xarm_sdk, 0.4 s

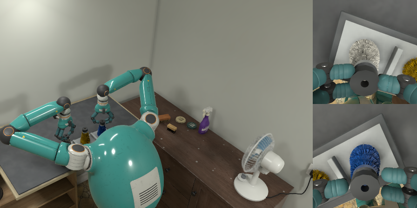R 318 -87 147, 1 0 -100, -42 -91 0, 35, tips 0 -26 129, 12 26 130, -12 25 131. L 319 152 148, 0 -1 -100, 27 -96 1, 22, tips 0 21 129, 12 -19 130, -12 -17 130. Base. Camera -915 769 1323, 57 -61 -56, -67 -73 11
right.set_servo_cartesian([318.3, -87.4, 147.0, -179.8, -0.7, -24.6])
right.set_gripper_position(235)
right.move_thumb(0.0, -26.4, 129.1)
right.move_index(11.5, 25.8, 130.1)
right.move_middle(-11.5, 25.4, 130.7)
left.set_servo_cartesian([319.2, 152.4, 147.8, 179.5, 0.3, 15.7])
left.set_gripper_position(149)
left.move_thumb(0.0, 21.2, 129.4)
left.move_index(11.5, -18.9, 130.3)
left.move_middle(-11.5, -17.2, 130.2)
base.move(0.0, 0.0, 0.0)

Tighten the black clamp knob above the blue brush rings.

right.set_servo_cartesian([317.4, -87.3, 147.0, -180.5, -0.3, 30.2])
right.set_gripper_position(239)
right.move_thumb(0.0, -26.0, 129.2)
right.move_index(11.5, 25.6, 130.2)
right.move_middle(-11.5, 26.5, 131.0)
left.set_servo_cartesian([319.0, 152.7, 146.8, 179.7, -0.5, -39.0])
left.set_gripper_position(49)
left.move_thumb(0.0, 14.9, 126.6)
left.move_index(11.5, -11.8, 128.2)
left.move_middle(-11.5, -12.3, 128.1)
base.move(0.0, 0.2, 0.0)
